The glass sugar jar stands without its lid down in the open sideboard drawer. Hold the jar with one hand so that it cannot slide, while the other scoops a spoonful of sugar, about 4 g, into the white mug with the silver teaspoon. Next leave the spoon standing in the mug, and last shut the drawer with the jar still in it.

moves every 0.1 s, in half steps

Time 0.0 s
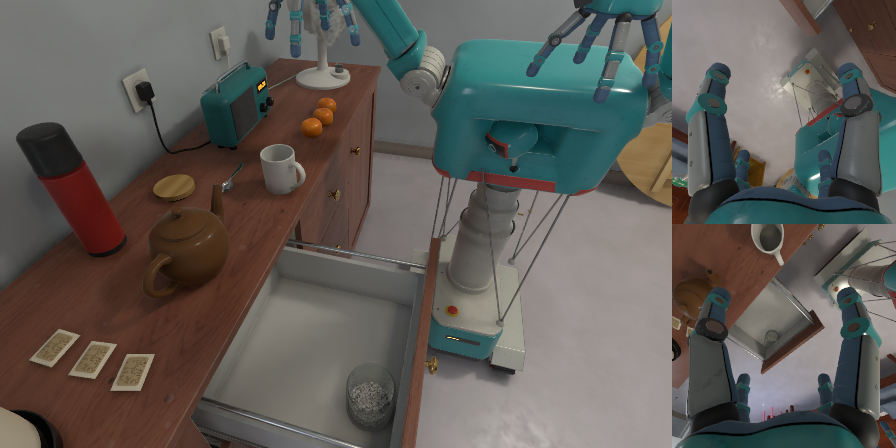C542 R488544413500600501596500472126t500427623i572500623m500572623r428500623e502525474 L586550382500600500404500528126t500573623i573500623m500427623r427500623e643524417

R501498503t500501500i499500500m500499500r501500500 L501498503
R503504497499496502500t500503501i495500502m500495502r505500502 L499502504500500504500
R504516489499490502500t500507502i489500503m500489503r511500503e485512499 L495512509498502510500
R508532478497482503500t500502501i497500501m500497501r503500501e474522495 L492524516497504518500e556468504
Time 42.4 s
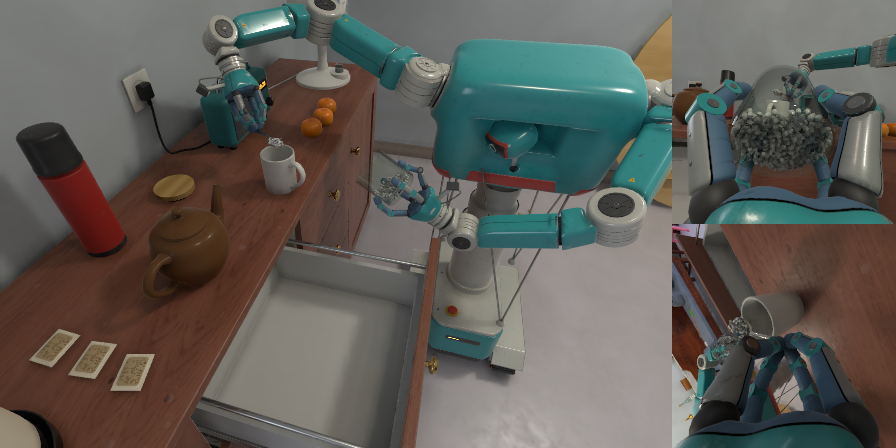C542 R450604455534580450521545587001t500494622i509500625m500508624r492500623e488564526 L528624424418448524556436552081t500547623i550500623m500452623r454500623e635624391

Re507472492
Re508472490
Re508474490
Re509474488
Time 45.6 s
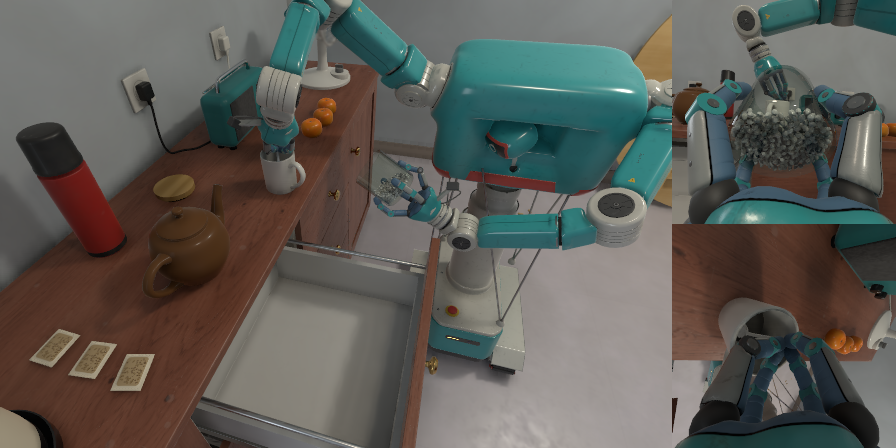C542 R464609441481581555561466572000t500494622i509500625m500508624r492500623e492542478 L528624424418448524556436552081t500547623i550500623m500452623r454500623e635624391

hold
hold
hold
hold
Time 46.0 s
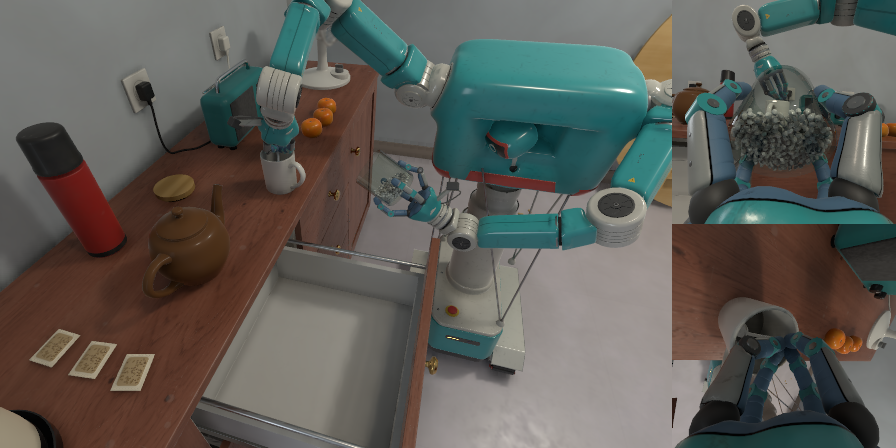C542 R464609441481581555560466572000t500494622i509500625m500508624r492500623e492542478 L528624424418448524556436552081t500547623i550500623m500452623r454500623e635624391

hold
hold
hold
hold
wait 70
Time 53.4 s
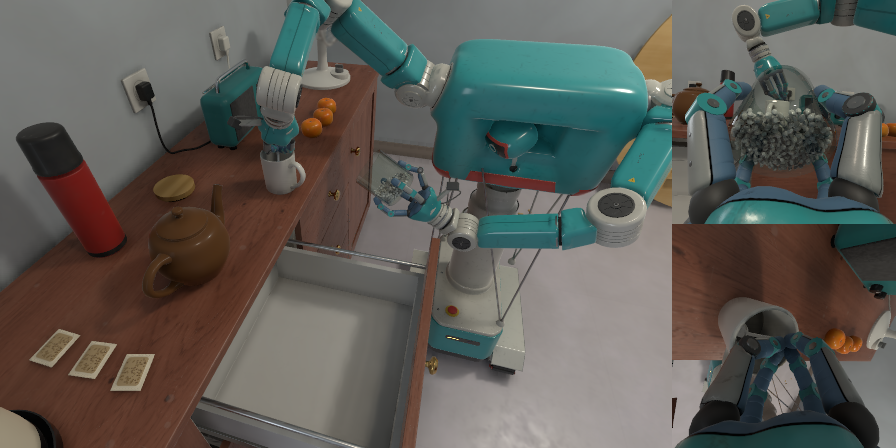C542 R464609441481581555560466572000t500494622i509500625m500508624r492500623e492542478 L528624424418448524556436552081t500547623i550500623m500452623r454500623e635624391

R500500500
hold
R501500503t500498499i495500497m500495497r500500499
R501498503t500492500i502500498m500502498r492500501
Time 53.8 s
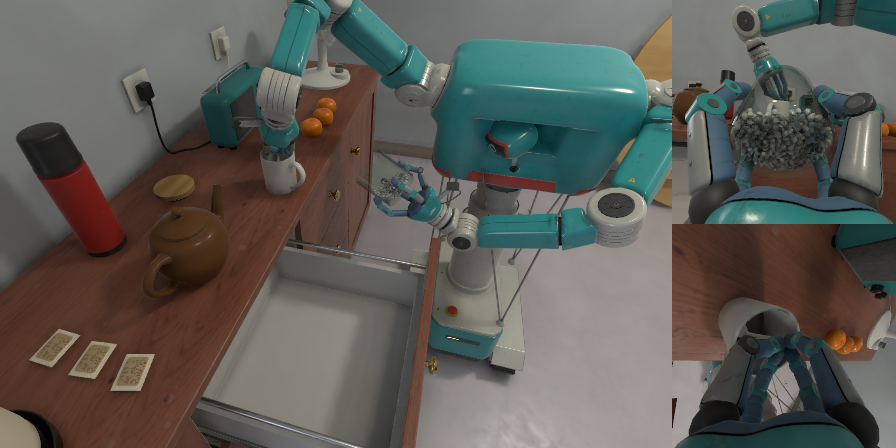C542 R464610441481581555560466572002t500493621i509500624m500508624r491500623e492542478 L528624424418448524556436552081t500547623i550500623m500452623r454500623e635624391

Rt500487500i506500498m500507498r488500501
Rt500490501i506500499m500508499
Rt500495501i506500500m500508500r494500501
Ri503500501m500504501r499500500
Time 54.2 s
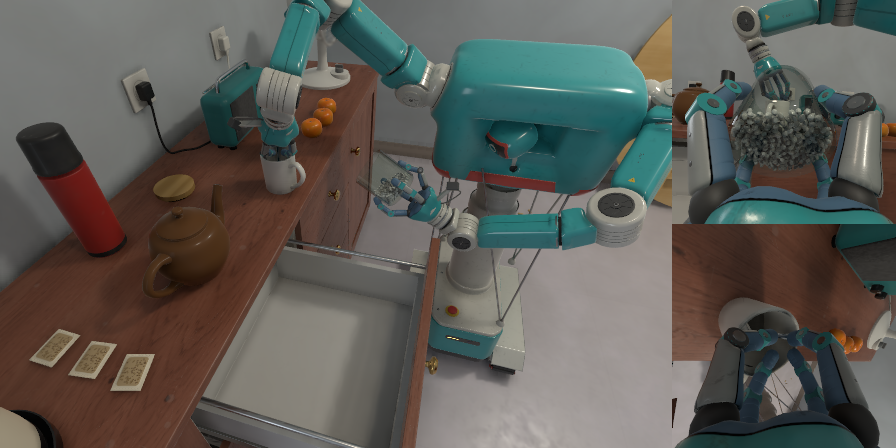C542 R464610441481581555560466572020t500482622i515500623m500515623r482500624e492542478 L528624424418448524556436552081t500547623i550500623m500452623r454500623e635624391

Rt500501501m500501501r501500500
R502496501t500498500i500500499m500499500r502500499
R504484495t500500501i501500500m500501500r499500500
R507470488t500498500i503500500m500503500r497500500
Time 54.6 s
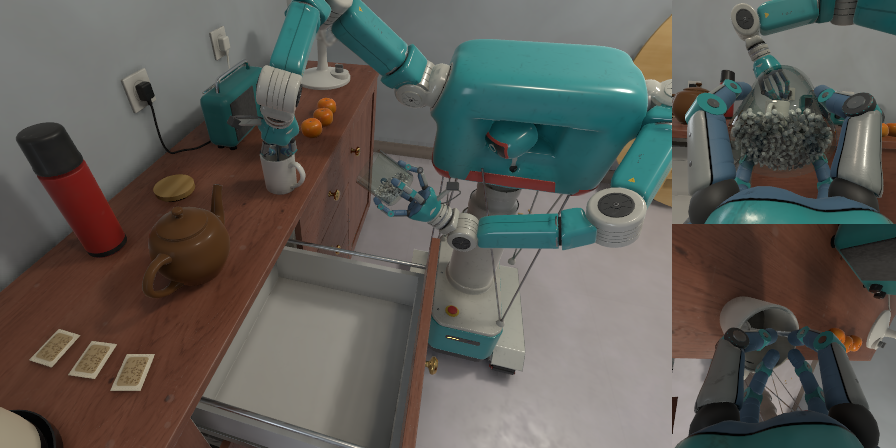C542 R464608440481581555560466572021t500481623i515500623m500516623r483500623e492542478 L528624424418448524556436552081t500547623i550500623m500452623r454500623e635624391

R508460484
R509456482498502499500t500497500i505500500m500505500r495500500e506496489
R515456478497512497500r497500500e506498483
R523460479498524495500t500496500i505500500m500505500r496500500
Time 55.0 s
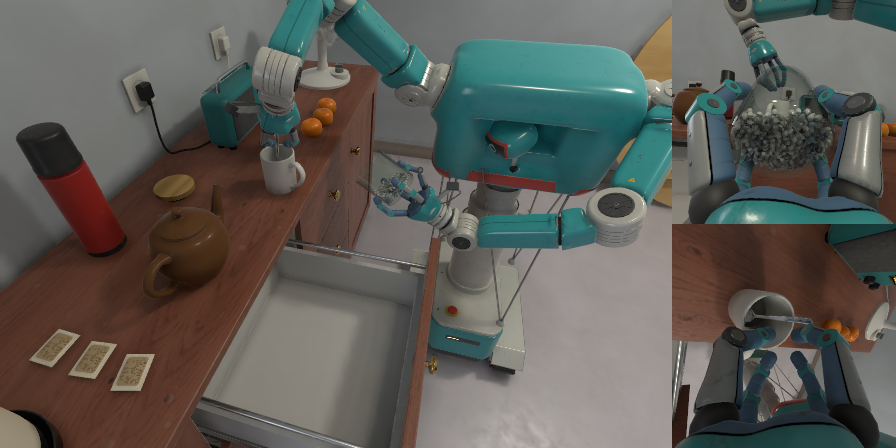C542 R467599435485582555564466569028t500479623i520500623m500520623r479500623e494541475 L528624424418448524556436552081t500547623i550500623m500452623r454500623e635624391

R527464478498530493500t500498500
R529470481497534492500t500497500i505500500m500504500r496500500
R528472483495536492500i503500500e499506485
R528472483495534492500t500497500i504500500m500503500r497500500e493512491
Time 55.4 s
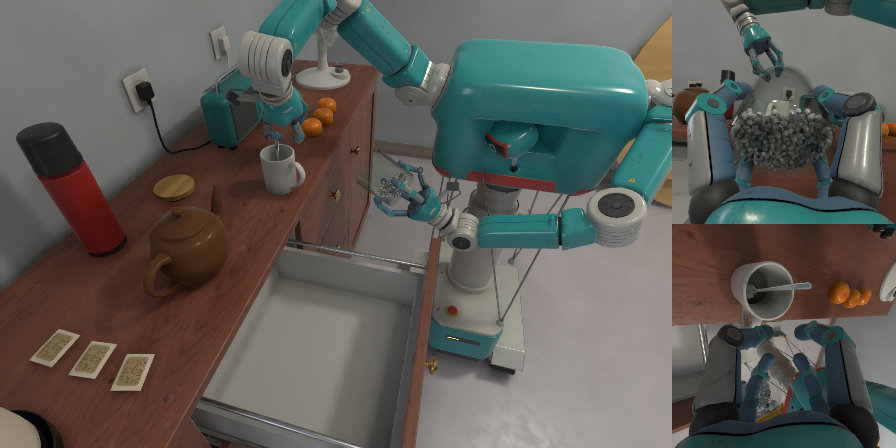C542 R473593431504584554578464551035t500476623i524500623m500524623r476500623e496540470 L528624424418448524556436552081t500547623i550500623m500452623r454500623e635624391

R529476485497534490500e495510492
R532480489497536490500t500497500i503500500m500503500r497500500
R535486492497536492500
R536490494497534492500t500497500i503500500m500503500r497500500
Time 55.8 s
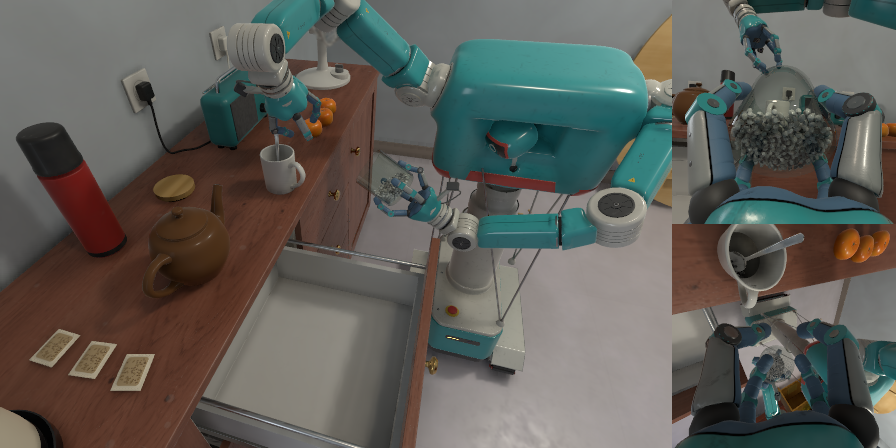C542 R481590428523585548586460531041t500473623i527500623m500527623r473500623e495541469 L528624424418448524556436552081t500547623i550500623m500452623r454500623e635624391

R538494495495534492500i502500500
R540498496495536492500t500498500i502500500m500503500r498500500
R539498498497536492500m500502500
R539498498497534490500t500498500i502500500m500502500r498500500
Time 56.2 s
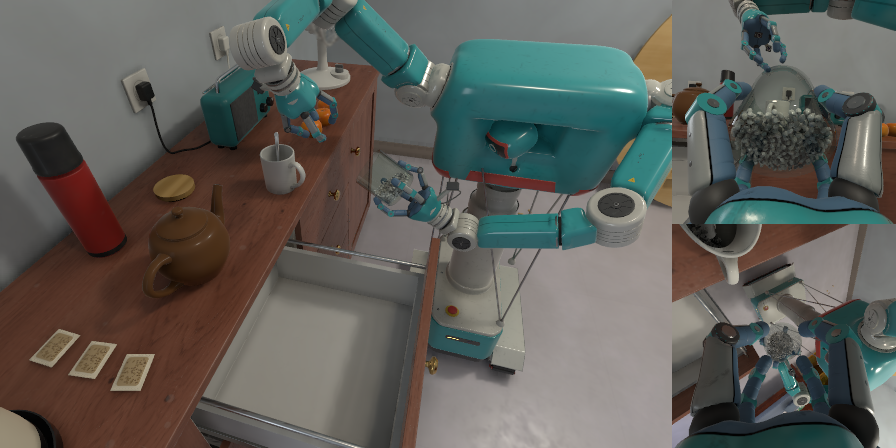C542 R490590426539584537589455509046t500471623i529500623m500530623r471500623e494541474 L528624424418448524556436552081t500547623i550500623m500452623r454500623e635624391

R541498498495534490500
R539498498497534492500t500498500i502500500m500502500r498500500
R539498498497534492500i502500500
R542498497497536492500t500498500i502500500m500502500r498500500
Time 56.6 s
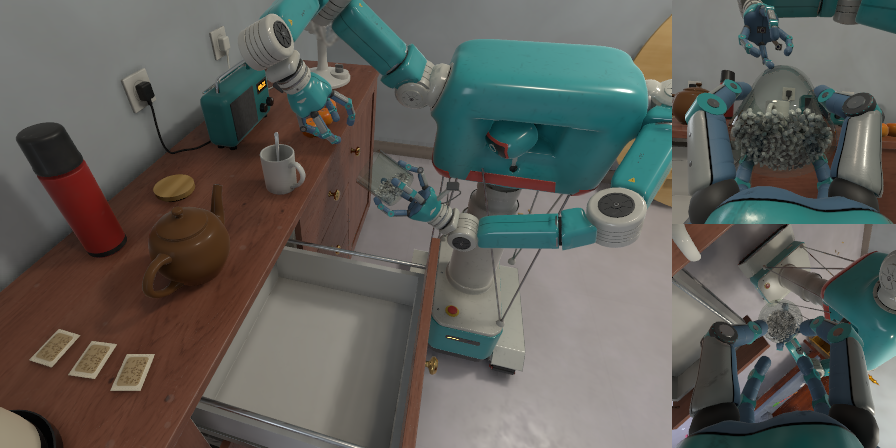C542 R499591425552582523586450487049t500469623i531500623m500531623r469500623e492541481 L528624424418448524556436552081t500547623i550500623m500452623r454500623e635624391

R541498498495536492500i502500500
R539500498495534492500t500498500i502500500m500502500r497500500
R537510497497534492500
R537520497497534492500t500498500i502500500m500502500
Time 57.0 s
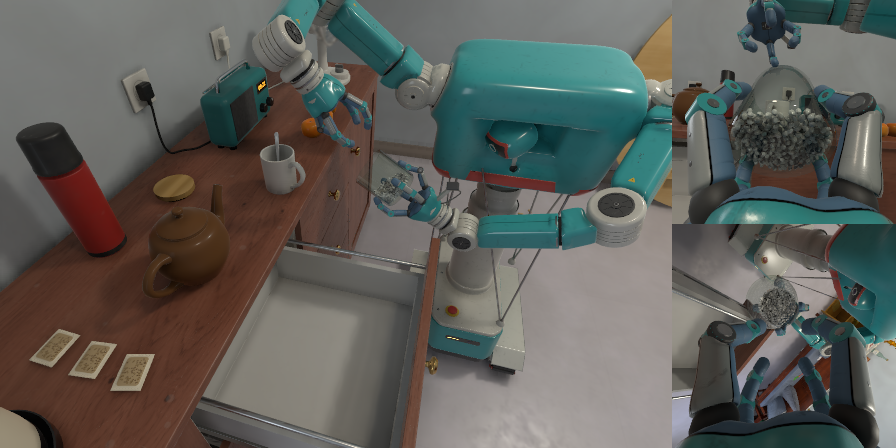C542 R507592424560580505577445467053t500467623i533500623m500533623r466500624e489544491 L528624424418448524556436552081t500547623i550500623m500452623r454500623e635624391

R536526496497532492500
R531528497497528492500
R524522498498520495500
R515514499499512497500
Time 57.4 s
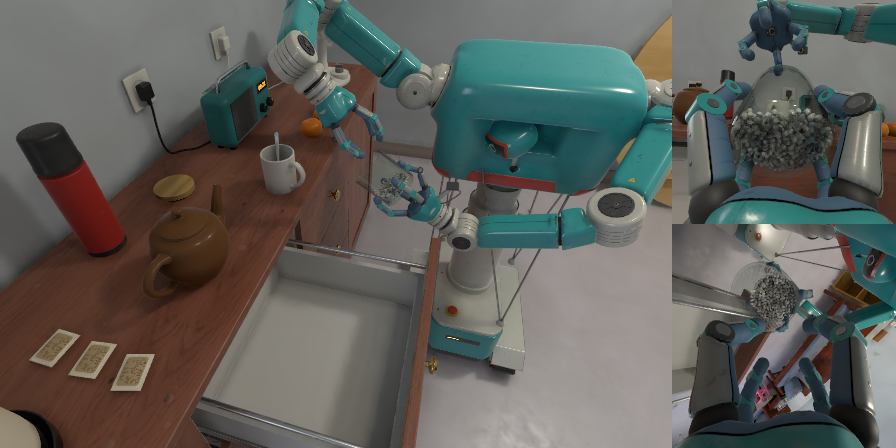C542 R513598423563577492567440456055t500465623i534500623m500534623r466500624e486548498 L528624424418448524556436552081t500547623i550500623m500452623r454500623e635624391

hold
R504500501500502500500
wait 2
R499496502
hold
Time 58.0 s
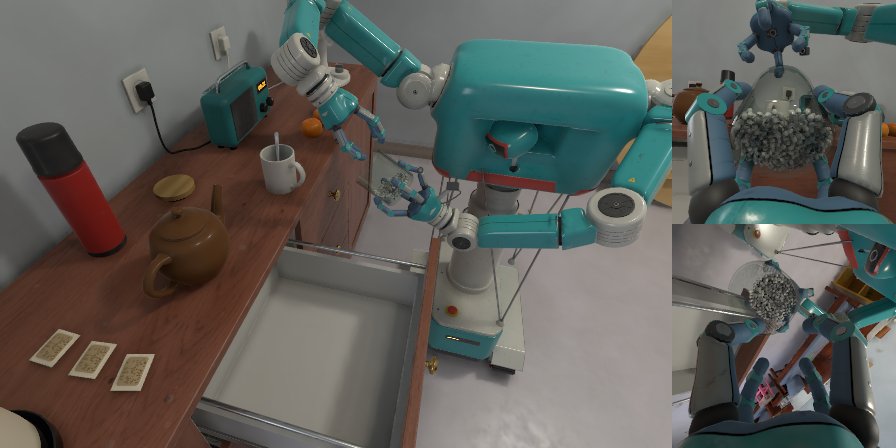C542 R514599423563577491566440454055t500465623i534500623m500534623r466500624e487548499 L528624424418448524556436552081t500547623i550500623m500452623r454500623e635624391

R499496502
R497496503500502500500
R494496504498502499500e496508509
R493496506498504499500e494510511
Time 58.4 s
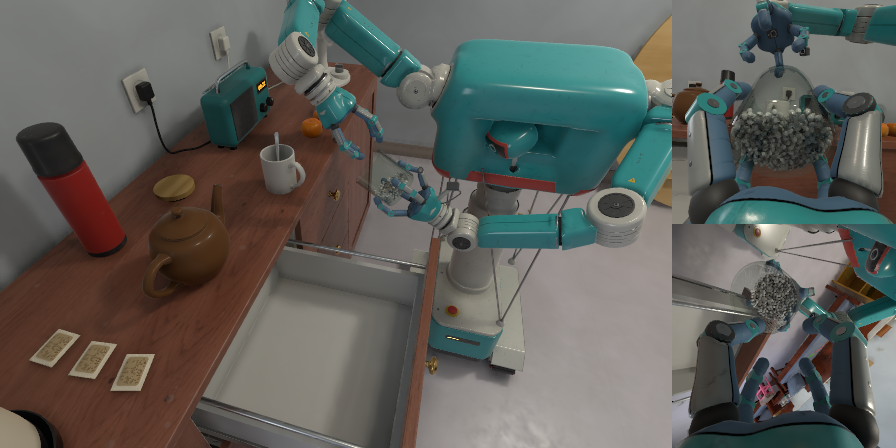C542 R513598423563577490565440454055t500465623i534500623m500534623r466500624e486548500 L528624424418448524556436552081t500547623i550500623m500452623r454500623e635624391

R492496505e496508511
R492494505497504501500e498508512
R491494507498504499500e497510514
R490494509498504499500e494510515
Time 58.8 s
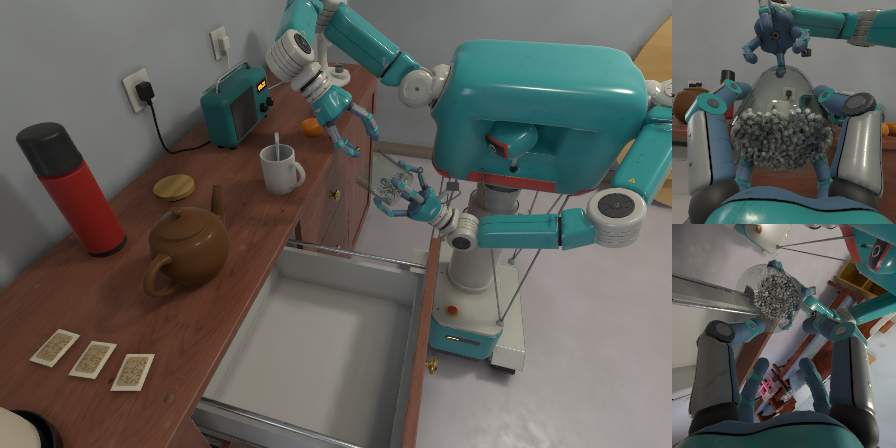C542 R511598424563576487564439453055t500465623i534500623m500534623r466500624e486550503 L528624424418448524556436552081t500547623i550500623m500452623r454500623e635624391

R488496508498506499500e494512515
R489496507498506499500e494514515
R491498507498504499500e493516512
R491498507499504497500e492518514
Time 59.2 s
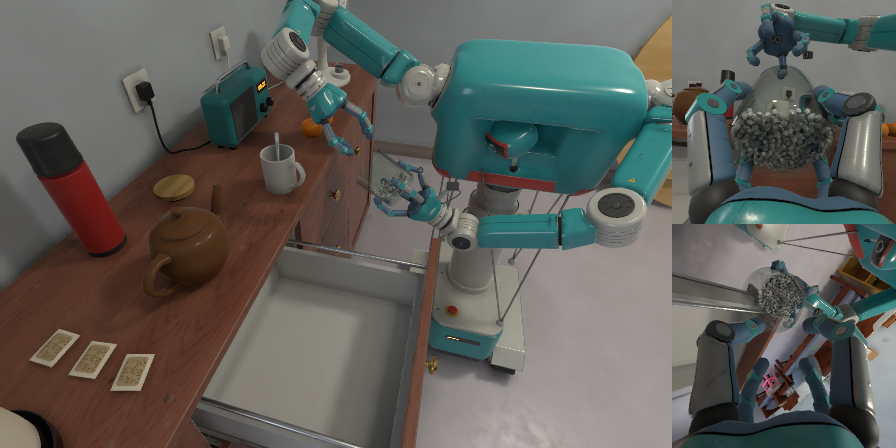C542 R508598425563576483561438451055t500465623i534500623m500534623r466500624e484553506 L528624424418448524556436552081t500547623i550500623m500452623r454500623e635624391

R493498506497504497500e491518512
R494498504497504497500e491520512
R496500505499504497500e490522509
R497502503499502497500e490522505
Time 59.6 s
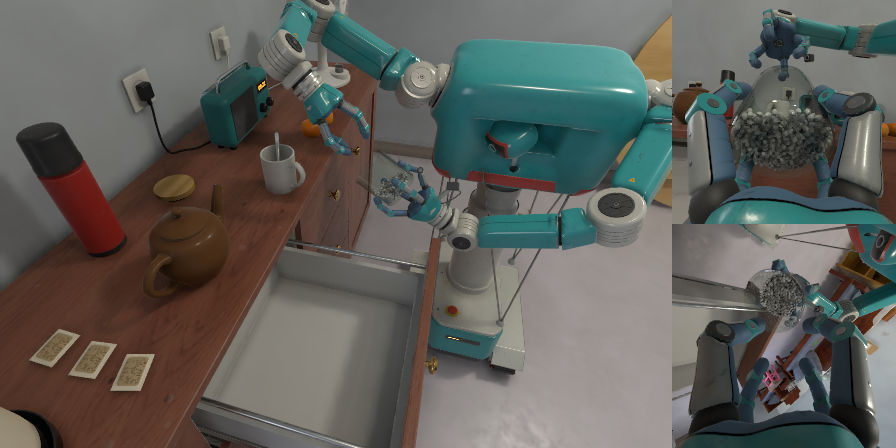C542 R507598426565574480558435450055t500465623i534500623m500534623r466500624e482557508 L528624424418448524556436552081t500547623i550500623m500452623r454500623e635624391

R499502502499500497500e490520503
R502502501500500496500e489520500
R505502498e490520498
R507502498501498498500e491518496
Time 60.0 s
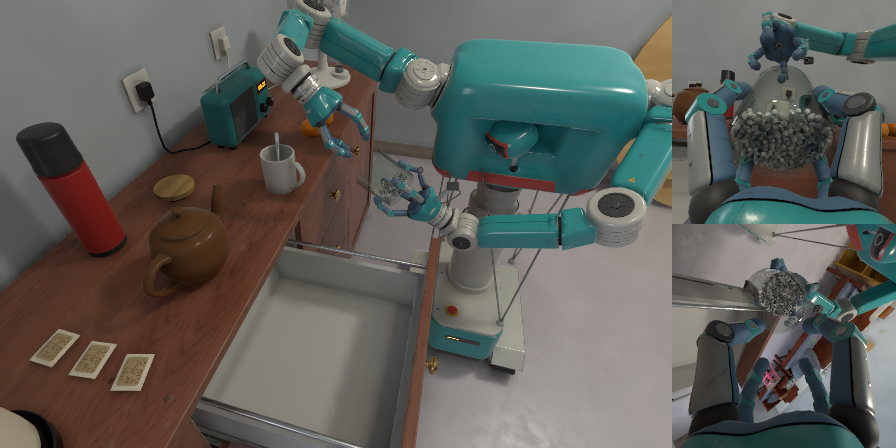C542 R507599426566572479556434451055t500465623i534500623m500534623r466500624e480562508 L528624424418448524556436552081t500547623i550500623m500452623r454500623e635624391

R510502497501498498500e489518494
R512502496501498498500e490516492
R512502496501496498500e491514490
R512502496502496501500e492512488
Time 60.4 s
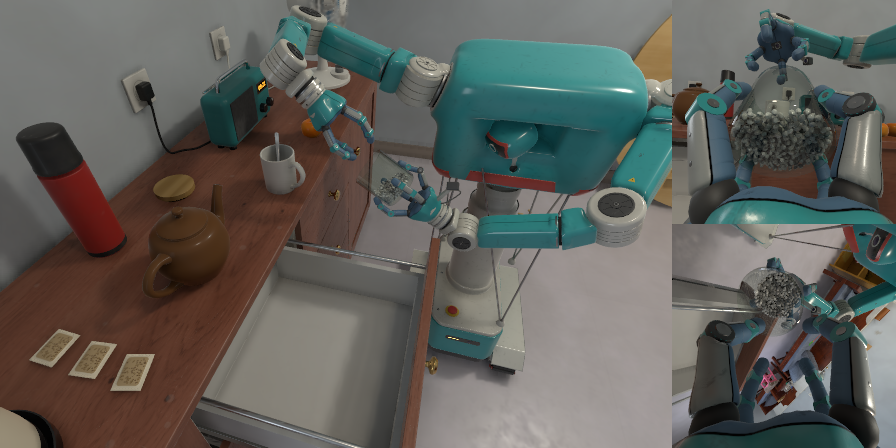C542 R510600425568571482556433452055t500465623i534500623m500534623r466500624e478565507 L528624424418448524556436552081t500547623i550500623m500452623r454500623e635624391

R514500497502496501500e494508487
R514500497502496501500e494506487
R514500497501496503500e494506487
R515498495501494503500e495502485
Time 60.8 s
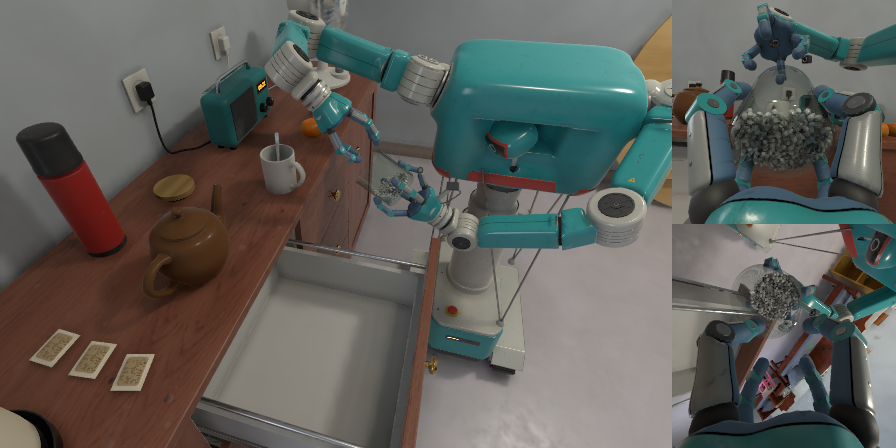C542 R513601424568572485559434453055t500465623i534500623m500534623r466500624e477567504 L528624424418448524556436552081t500547623i550500623m500452623r454500623e635624391

R514498497503496503500e497500486
R511498498502496505500e496500488
R513496499500496504500
R511496498501496503500
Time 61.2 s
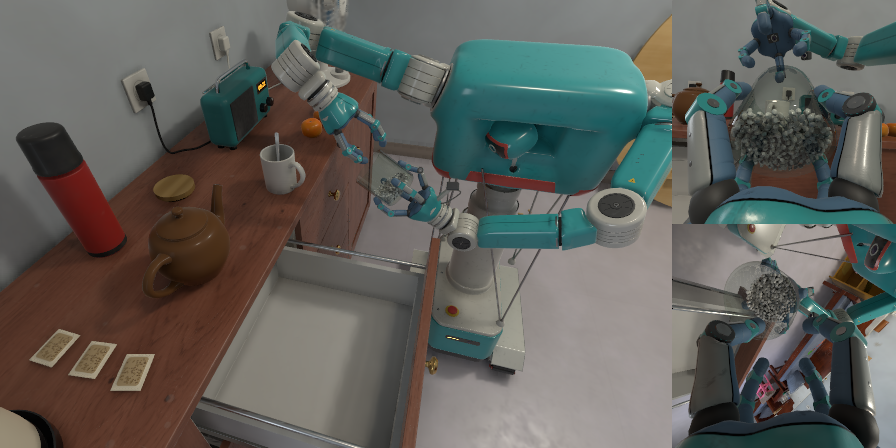C542 R515601423566574488562437454055t500465623i534500623m500534623r466500624e476567501 L528624424418448524556436552081t500547623i550500623m500452623r454500623e635624391

R509498499503498503500
R508498501502498505500
R508496501500498504500
R506496500501498503500
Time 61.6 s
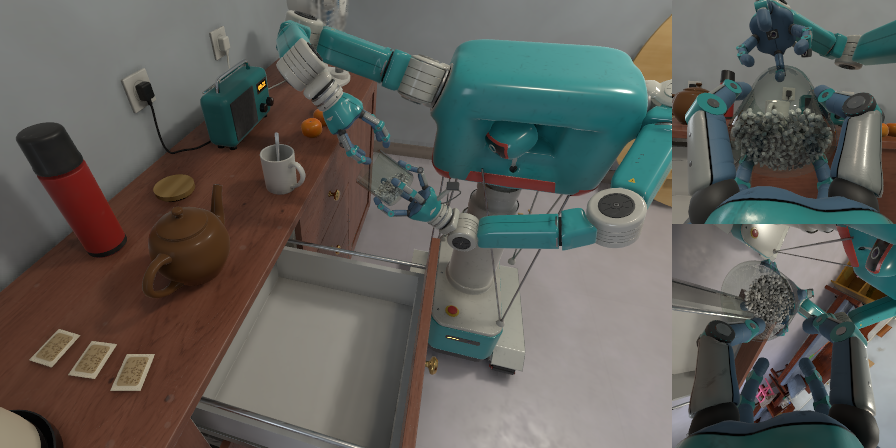C542 R517601423564576490565439454055t500465623i534500623m500534623r466500624e476566500 L528624424418448524556436552081t500547623i550500623m500452623r454500623e635624391

R506498502501498503500
R504498501
R504496501499498502500
hold
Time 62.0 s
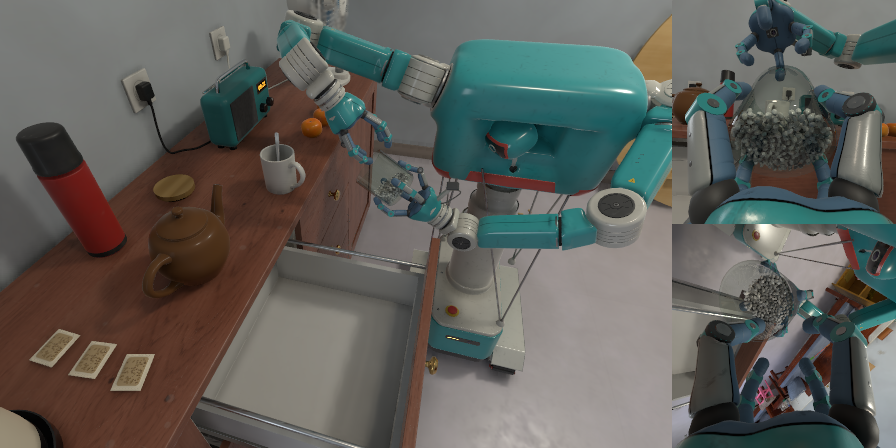C542 R517601423563577491566441454055t500465623i534500623m500534623r466500624e476566499 L528624424418448524556436552081t500547623i550500623m500452623r454500623e635624391

hold
hold
hold
hold
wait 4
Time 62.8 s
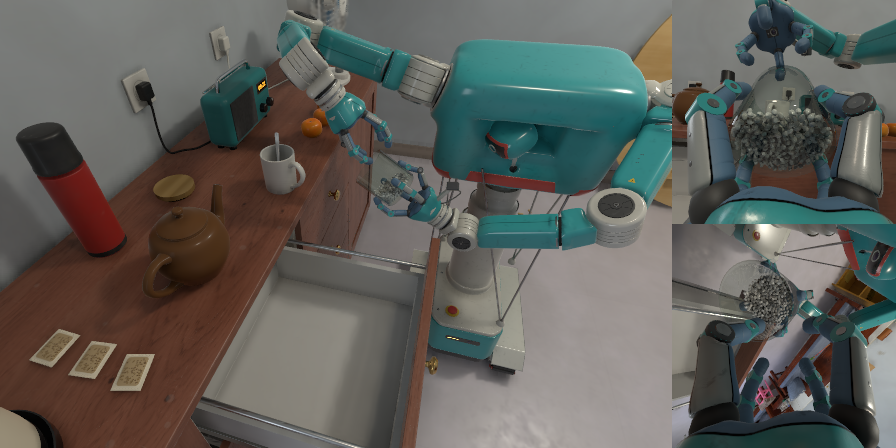C542 R517601423563577491566441454055t500465623i534500623m500534623r466500624e476565499 L528624424418448524556436552081t500547623i550500623m500452623r454500623e635624391

hold
R508508501
R517520500t500501500i499500500m500498500r502500500
R522524498m500499500r501500500
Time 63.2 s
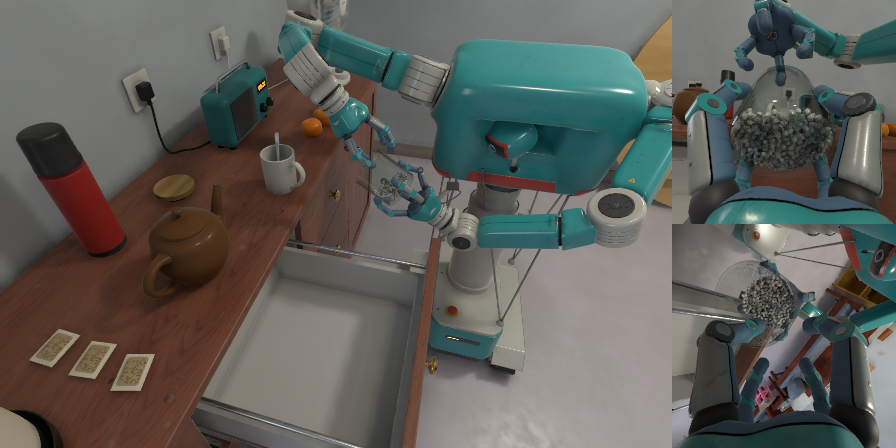C542 R520604422563577491566441454055t500466623i534500623m500534623r466500624e476566498 L528624424418448524556436552081t500547623i550500623m500452623r454500623e635624391

R522524498m500498500r502500500
R520522499t500501500m500500499r500500499
R517518500
R511508500
